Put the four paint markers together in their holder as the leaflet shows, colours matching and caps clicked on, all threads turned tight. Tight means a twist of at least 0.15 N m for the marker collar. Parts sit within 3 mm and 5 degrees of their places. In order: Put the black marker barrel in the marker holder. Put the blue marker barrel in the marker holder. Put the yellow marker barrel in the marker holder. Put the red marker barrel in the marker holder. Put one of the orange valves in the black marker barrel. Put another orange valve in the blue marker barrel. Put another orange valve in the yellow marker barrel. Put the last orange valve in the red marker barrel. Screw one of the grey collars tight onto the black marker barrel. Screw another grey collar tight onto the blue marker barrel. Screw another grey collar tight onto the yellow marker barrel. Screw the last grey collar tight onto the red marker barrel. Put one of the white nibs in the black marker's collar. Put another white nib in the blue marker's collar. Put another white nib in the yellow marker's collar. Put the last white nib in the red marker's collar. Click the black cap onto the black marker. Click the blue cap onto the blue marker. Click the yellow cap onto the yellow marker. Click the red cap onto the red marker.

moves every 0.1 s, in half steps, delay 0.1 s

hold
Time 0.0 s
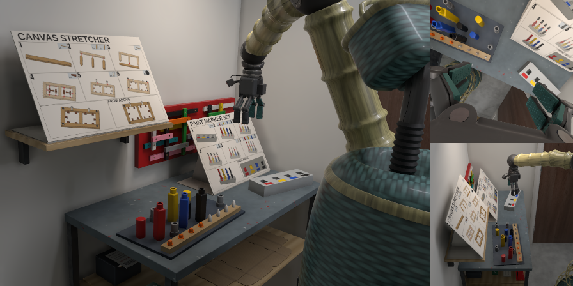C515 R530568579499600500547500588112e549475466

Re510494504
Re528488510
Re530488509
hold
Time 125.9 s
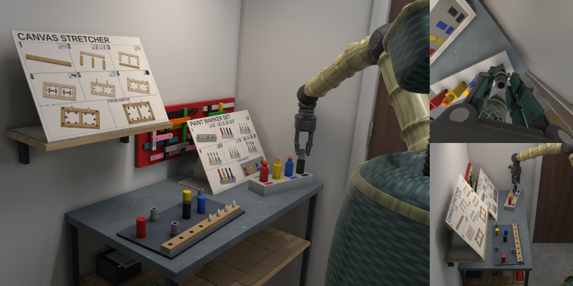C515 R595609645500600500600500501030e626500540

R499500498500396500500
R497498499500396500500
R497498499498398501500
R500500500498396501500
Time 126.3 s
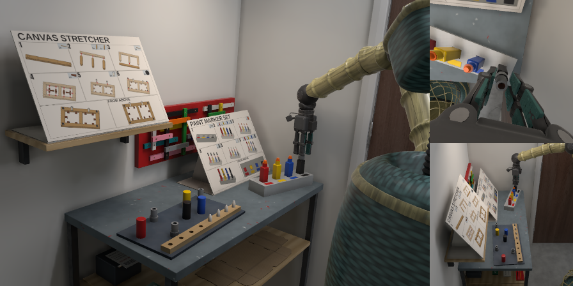C515 R595609644500600500564500577030e644505545

R500500500500404500470
R499498498501440502500
R498498496501484502500e516508502
R498498496500542500500
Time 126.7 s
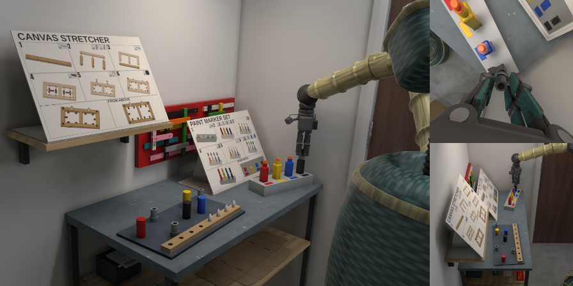C515 R595609645500600500513500599018e651509547

R499498498500586500500
R497498499500606500500
R499498498499608498500e437474483
R499498498501608497500
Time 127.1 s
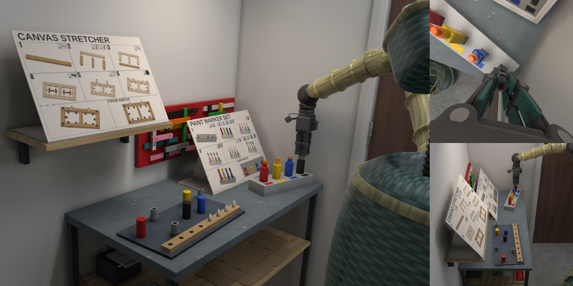C515 R595609645499600500569501573017e640504543

R501498497501608497500
R501496497501608497500
R502496499501608497500
R502496499499608498500e426494483
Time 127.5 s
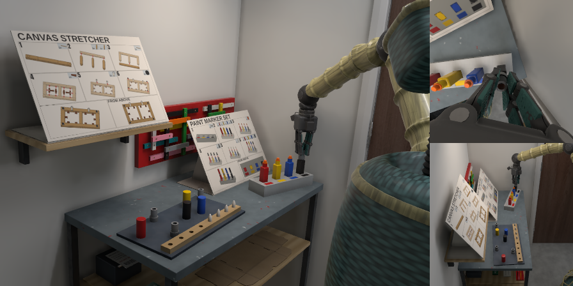C515 R595609644499600500600501500017e624500539

R502498499498608496500
R501498497500608496500
R499498498500608496500
R501496497500608496500e426508487
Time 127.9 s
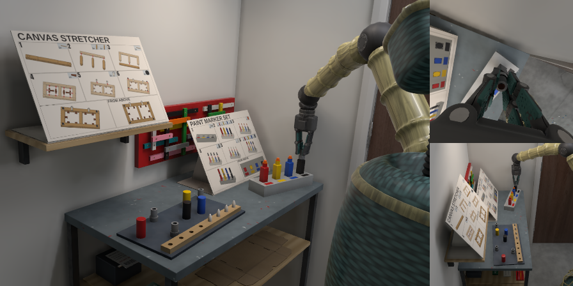C515 R595609645499600500569501428017e608500536

R502496499499608498500
R502498499501608497500
R499498498501608497500
R499498498500608496500
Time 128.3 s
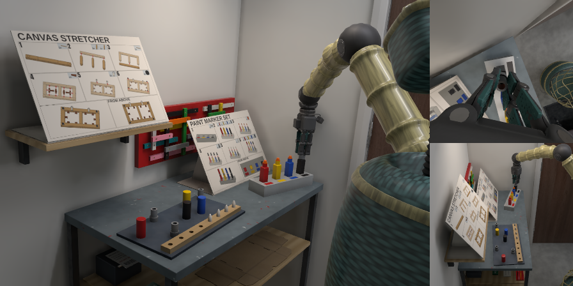C515 R595609645499600500505500400017e597502535

R502498499501608497500
R502498499501608497500
R502498499501600497500
R500500500501562497500
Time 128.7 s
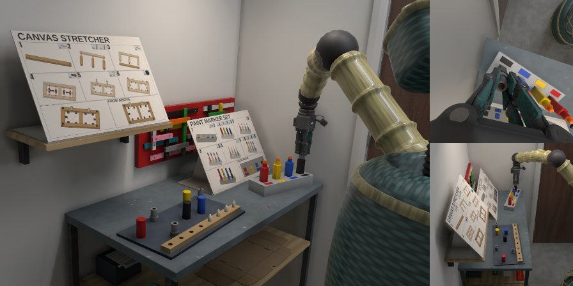C515 R595609645499600500431499428017e582508533

R500500500501522497500
R502498499
hold
R502498499501496497513
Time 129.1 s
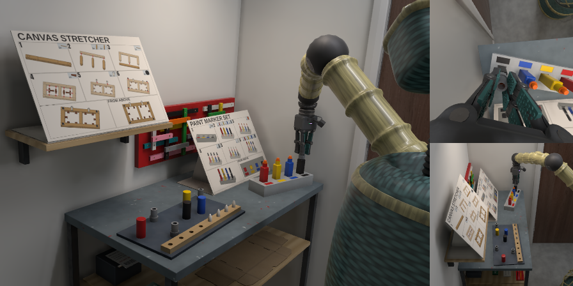C515 R595609645499600500414499450017e578510533

R502498499499484498500
R502498499500466500500
R499500498500436500500
R498500496500410500500
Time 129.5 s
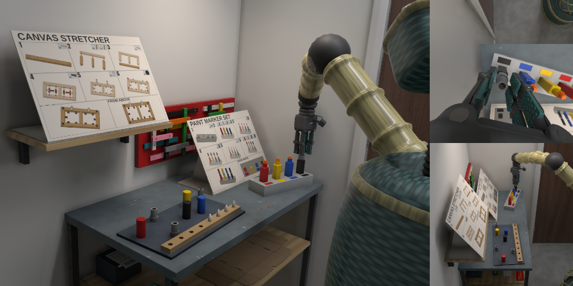C515 R595609645500600500424500434030e582508533

R499500498500398500500
R500498500500396500500
R500498500498396501500
R499498498498396501500
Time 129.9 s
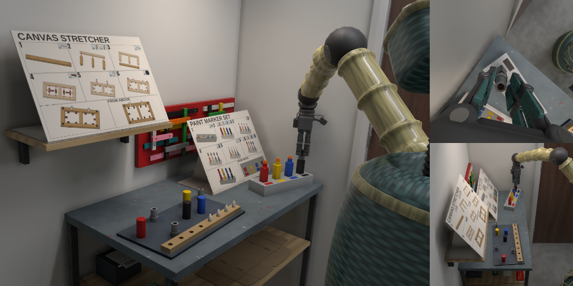C515 R595609645500600500490500400030e595503535

R499498498499396503500
R499500498501398502500
R498500501500398500500
R497498499498396501500
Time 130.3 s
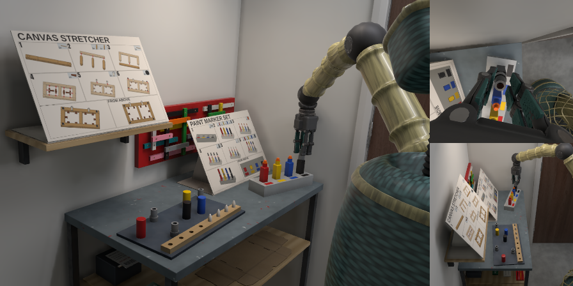C515 R595609644500600500563500422030e610500537

R497500499498396501500
R502500499498396501500
R499500498500396500500
R497498499501398502500
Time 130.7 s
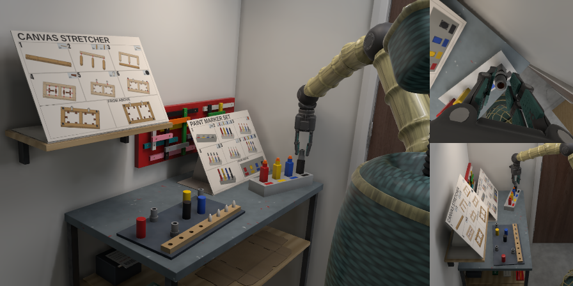C515 R595609645501600500599499490030e625500540

R499498498499398503500e577516520
R500500500498396501500
R500500500500396500500
R497498499500396500500
